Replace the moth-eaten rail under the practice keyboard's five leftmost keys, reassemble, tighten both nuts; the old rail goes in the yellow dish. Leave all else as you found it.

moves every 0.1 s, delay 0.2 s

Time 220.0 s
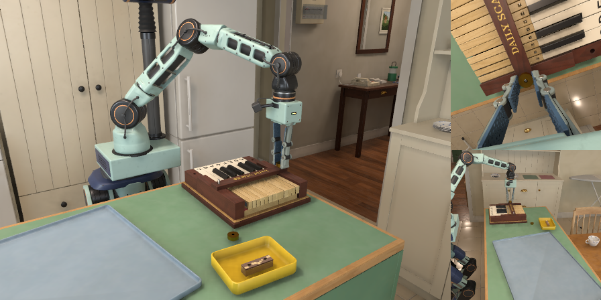C519 R541593500501600500463500593026e474505554

R500501500500502500500
hold
R500501500500501500500
R500501500500508500500
R500501500500515500500
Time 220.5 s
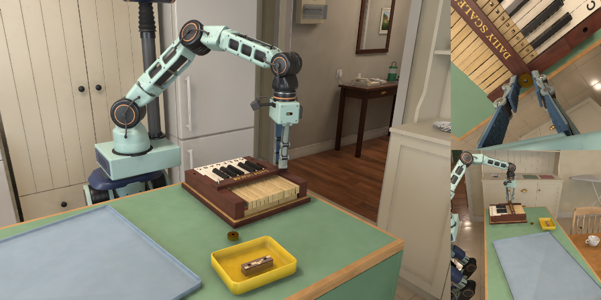C519 R542593500500600500483500599026e476507557

R500501500500512500500
hold
hold
R500501500500509500500
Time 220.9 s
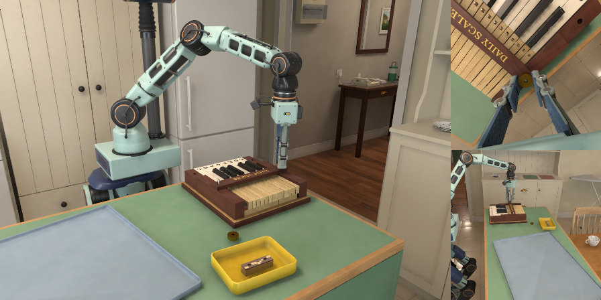C519 R541593500500600500498500600026e477507557

R500501500500517500500
R500501500500513500500
hold
hold
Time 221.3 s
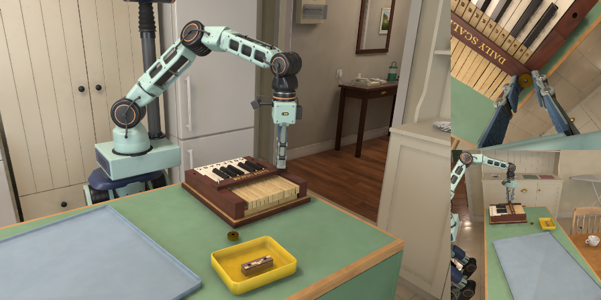C519 R541593500500600500510500600026e477507558

R500501500500514500500
R500501500500526500500
R500501500500520500500
hold
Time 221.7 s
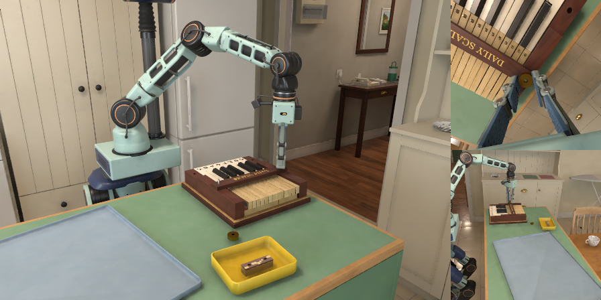C519 R541593500500600500526500597026e478508559

R500501500500503501500
hold
hold
R500501500500501500516
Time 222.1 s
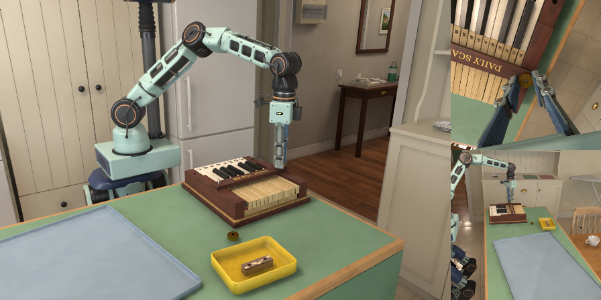C519 R541593500500600500536500593026e478508559

hold
hold
hold
R500497499
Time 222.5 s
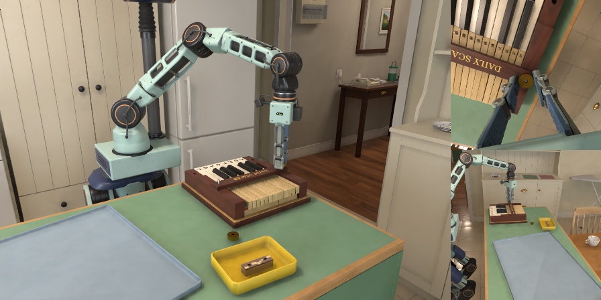C519 R541593500500600500537500593041e478509559

R499488497500497500500
R495479492500490500500
R486481476500475499500
R477490460500460499503
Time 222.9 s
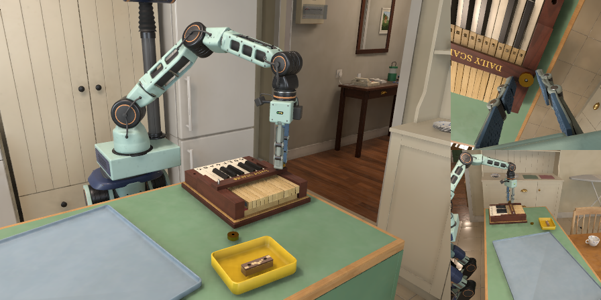C519 R541591499500600500536500593042e478508559

R472497450500453500500
R472499450500451500500
R473500452500451500500
R472500451500451499500e491505467
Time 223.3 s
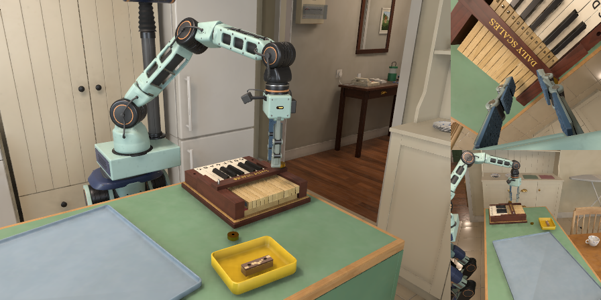C519 R533585484500600500485500599045e473505548

R472500451500451499500e491507467
R472501451500450500500
R472501451500451500500
R473504451500451499500
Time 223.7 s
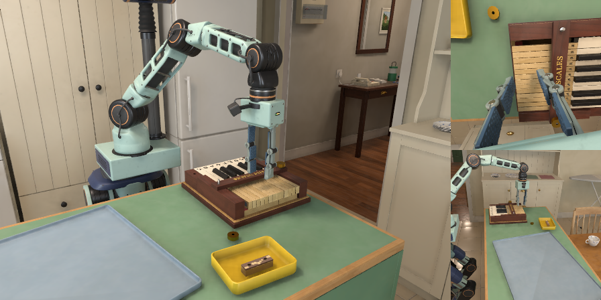C519 R521585463500600500423500564045e469507534

R474513453500451499500
R477524458499451499500
R483535471499454500500
R490541483499458500500
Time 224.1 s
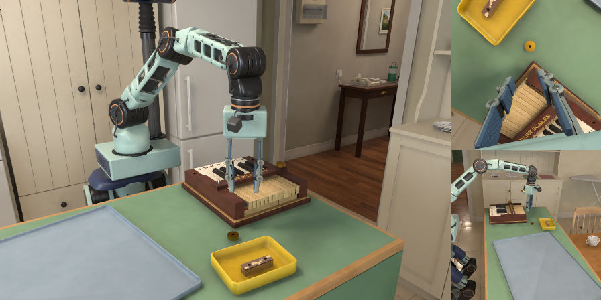C519 R509588442500600501400500496045e464513517

R496535492499470500500
R498525497499482500500
R500512500500491500500
hold
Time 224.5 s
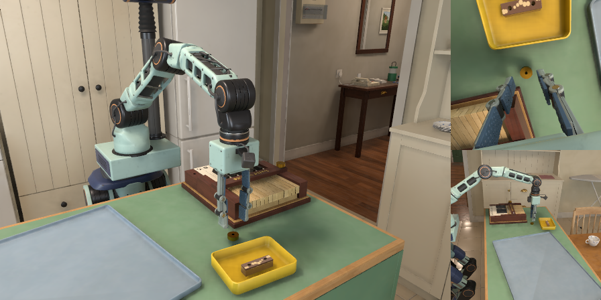C519 R504603433500600500419500441045e461519509

hold
hold
hold
R500506501
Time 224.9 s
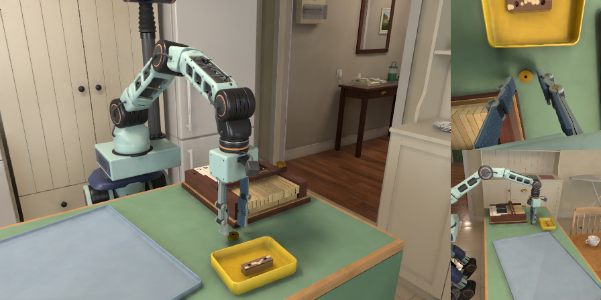C519 R504607433500600500424500435045e461519508

R500512501
R500514501
R500512501
R500508501
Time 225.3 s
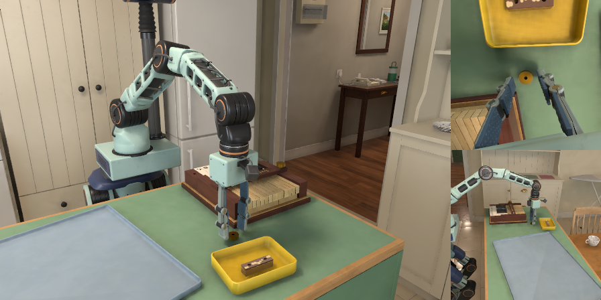C519 R504610433500600500424500435045e462520508

hold
hold
R500499500500500499460
R500499500500500499460
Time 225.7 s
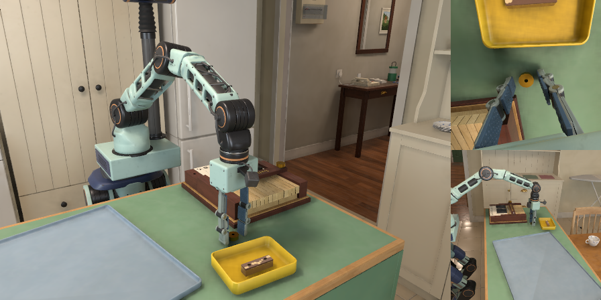C519 R504613433500600500424500435045e462521508

R499500500500500500460
R500500500500500500466
R500500500
hold
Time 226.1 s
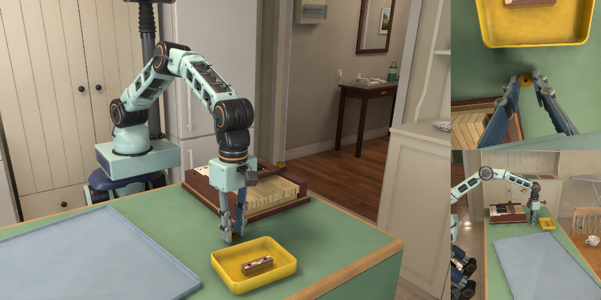C519 R503612433500600500424500435025e462520508

hold
hold
R500487500500499500500
R500474500500493500500
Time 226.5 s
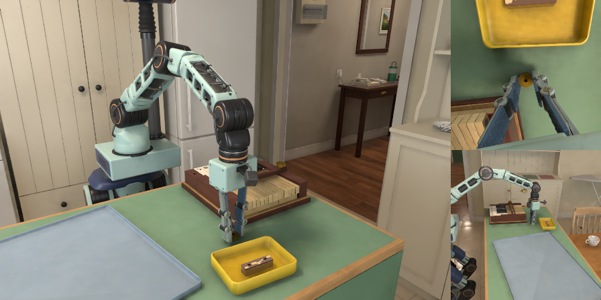C519 R503612433500600500424501435025e462520508

R500468500500476500500
R500471502500458500500
R499472504500450500500e491489503
R498472507500449500500
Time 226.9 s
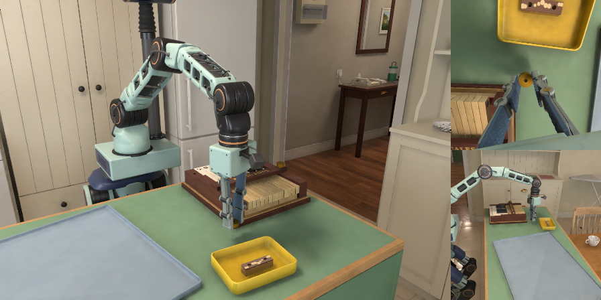C519 R503602433500600500443500418025e460518508

R498474510500449500500
R497476512500449500500
R496479517501448499500
R495482521501448500500
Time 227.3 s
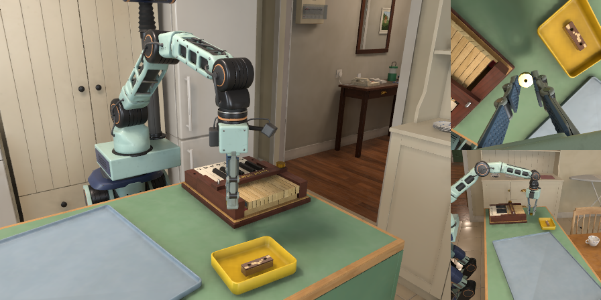C519 R502589438500600500525500403025e454510511

R494487524500449500500
R494492527500448500500
R493496528501448500500
R493499527501449500500
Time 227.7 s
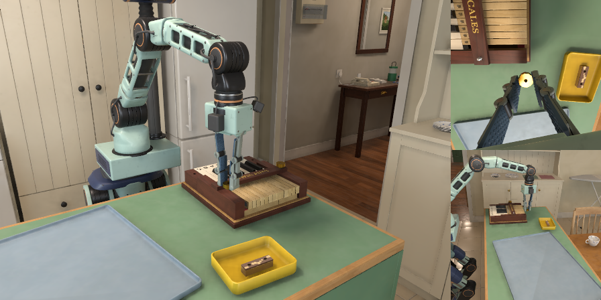C519 R500583448500600500586500448025e446501516

R493500527501449499500
R493501528500449499500e485485516
R493502528500448500500
R494504527501451500500e484490509
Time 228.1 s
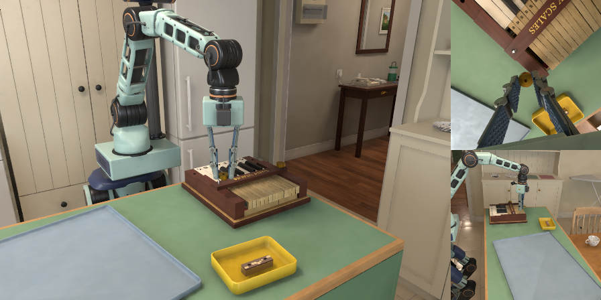C519 R497583459501600500598500522025e438494523

R495506519501463500500e477497493
R497506511501476500500e472504479
R498506507501481500500e471510471
R500505506500485500500e475511474
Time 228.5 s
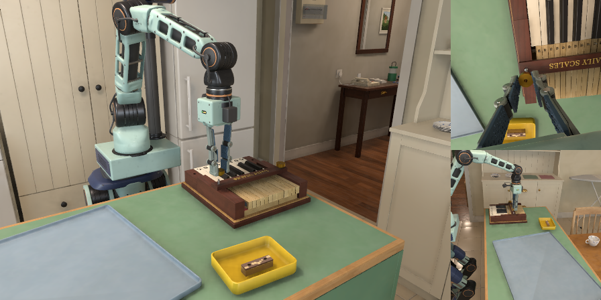C519 R495585468500600500573500568025e432491524

R500503503500492499500e484508483
R501502501
hold
hold
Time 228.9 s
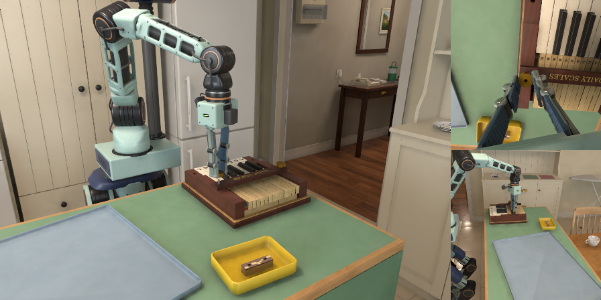C519 R494587469500600500560500580025e422495514

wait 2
R500501501
R500503500
R500505500
R500507500
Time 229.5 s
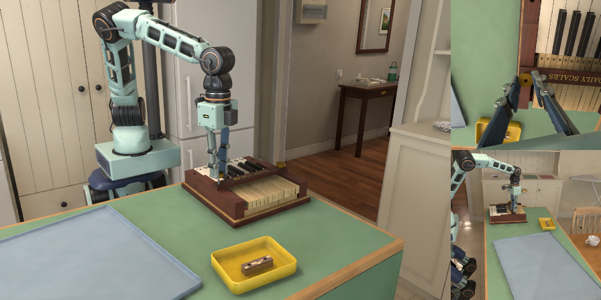C519 R495588469501600500560500580025e422495514

R500508500
R500508500
R500505500
hold
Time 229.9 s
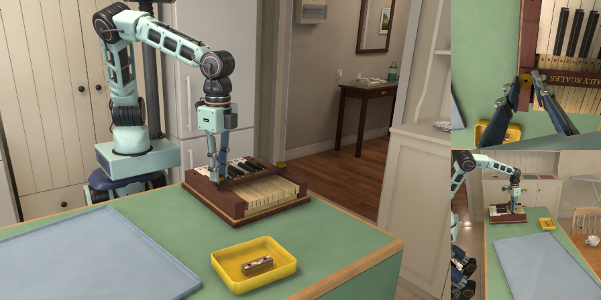C519 R495590469501600500560500580025e422496513

hold
R500501501500525501500
R500501501500550501500
R500501501500559500500
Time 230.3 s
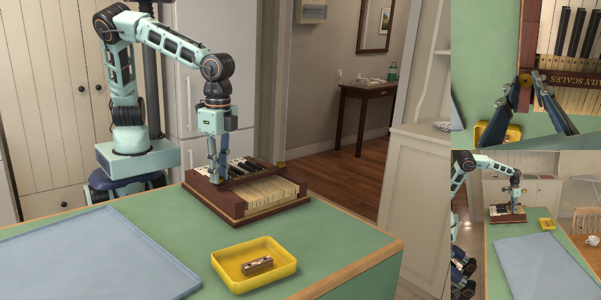C519 R495591469500600500564500577025e422496513

R500501501500560501500
R500501501500560501500
R500501501500560501500
R500501501500560501500
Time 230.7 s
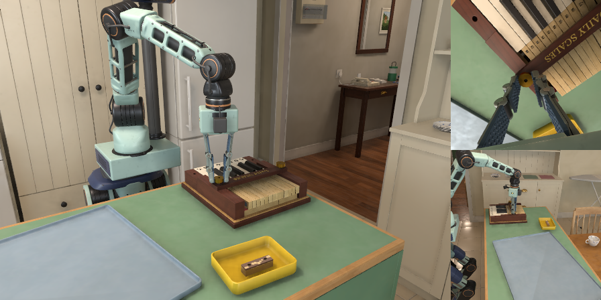C519 R495591469500600500600500500025e427494518

R500501501500561501500
R500501500500560501500
R500501500500559501500
R501501500500560501500
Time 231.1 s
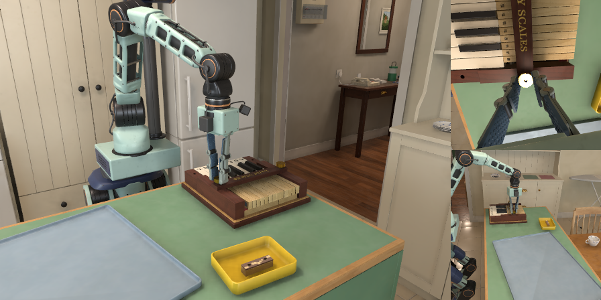C519 R495591469500600500562499422025e430492522

R501501500500560501500
R501501500500560501500
R500501500500560500500
R500501500500560500500
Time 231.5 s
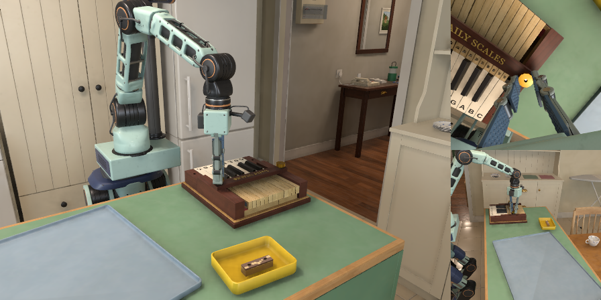C519 R495591469500600500467500406025e435491527

R500501500500560501500
R500501500500560501500
R500501500500561501500
R500501500500561501500
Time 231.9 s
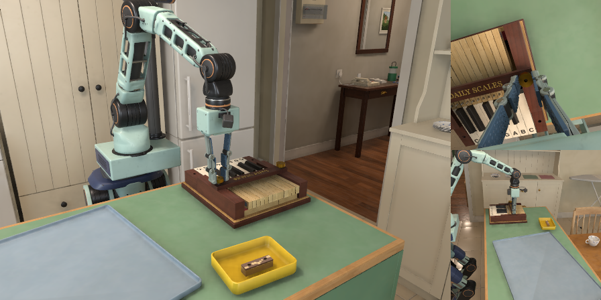C519 R495591469500600500411500455025e437491529

R500501500500560501500
R500501500500560501500e505501503
R500501500500560501500
R500501500500559501500
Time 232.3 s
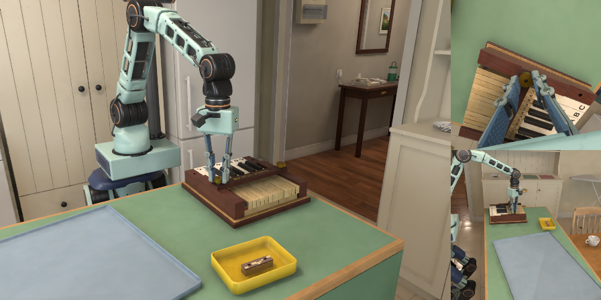C519 R495591469501600500410501543025e440490532

R500501500501560501500
R500501500501560501500
R500501500501560501500
R500501500500560501500
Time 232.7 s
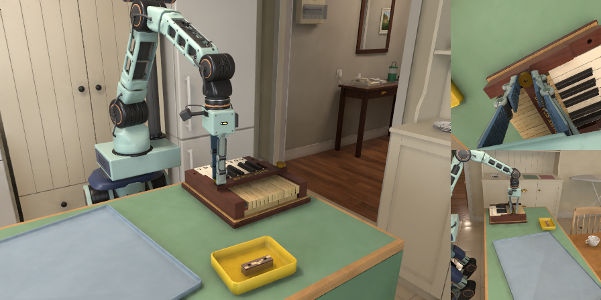C519 R495592469501600500477500597025e442491534

R500501500500558501500
R500501500501543501500
R500501500501528501500
R500502500500520501500e508502504
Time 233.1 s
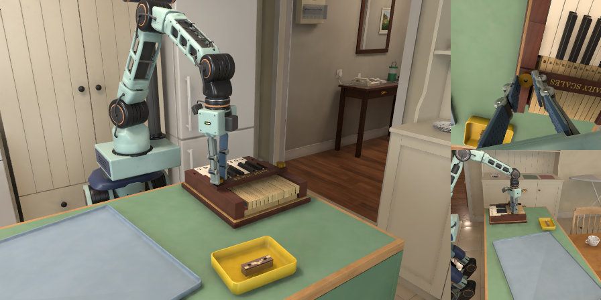C519 R495592469501600500562500578025e446491537

R499502500500519501500e520505513
R499502500501519500500e533510522
R499502500500519501500e540515526
R500501499500513501500e531514520
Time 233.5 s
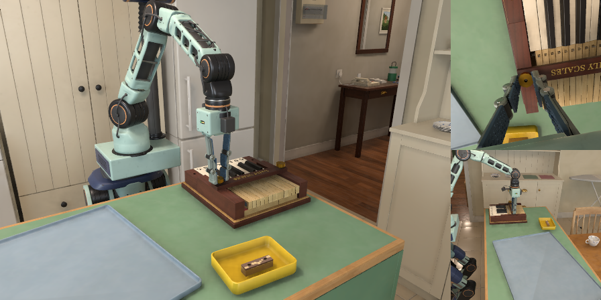C519 R495592469501600500580499560025e450492539

R500501499500505501500
hold
hold
R500501499499498500513
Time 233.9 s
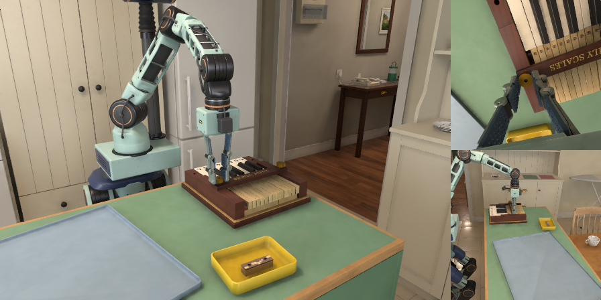C519 R495592469500600501589499546025e462497547

R500501500499492500500
R500501500500472500500
R500500500500452500500
R499500499500443500500
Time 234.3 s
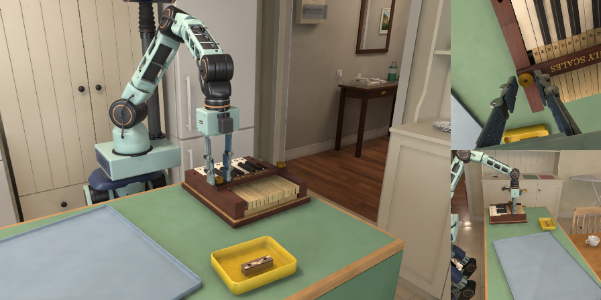C519 R495592469500600500583500555038e461496547

R500500500500440500500
R500500500500440499500
R500499501500441499500
R500500501500440499500
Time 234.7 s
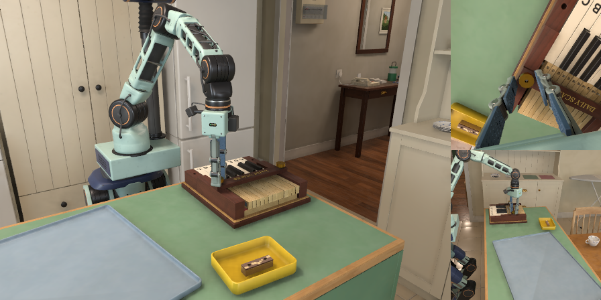C519 R495592469500600500503500600038e455493542

R501500500500440499500
R500500500500440500500
R500500500500440500500
R500500500500441499500
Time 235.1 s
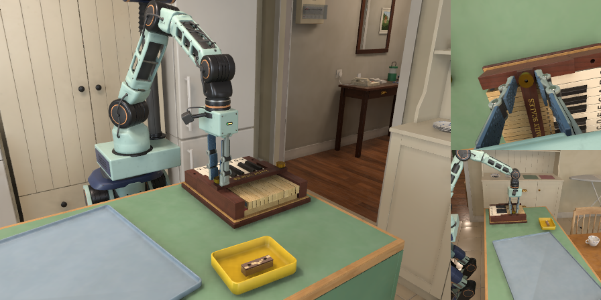C519 R495592469500600500431500573038e451492540

R500500500500441499500
R500500500500441500500
R500500500500440500500e495500495
R500500500500441500500
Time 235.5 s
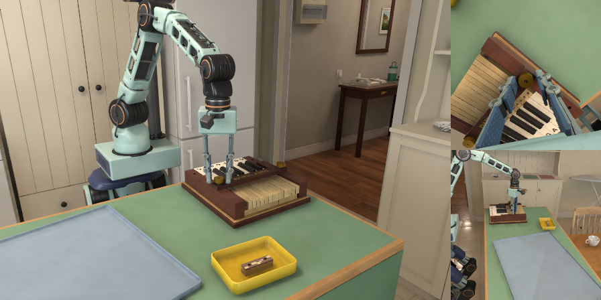C519 R495592469500600500400500492038e447491537

R500500500500440499500
R500500500501440499500
R500500500501441500500
R500500500500440500500
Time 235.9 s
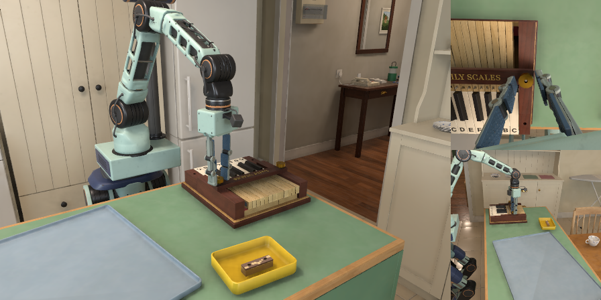C519 R495592469500600500444500417038e444491535

R500500500500440499500
R500500500500441499500
R500500500500440500500
R500500500500440500500
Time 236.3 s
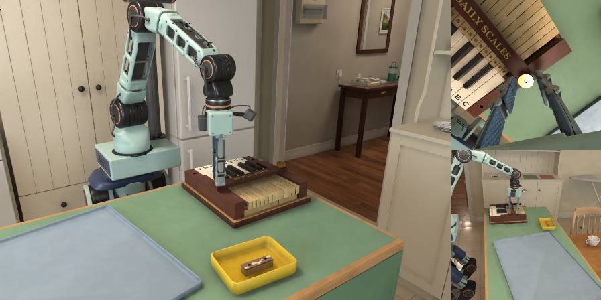C519 R495592469500600500528500404038e441491532

R500500500500440499500
R500500500500440499500
R500500500500440499500e495500496
R500500500500439500500
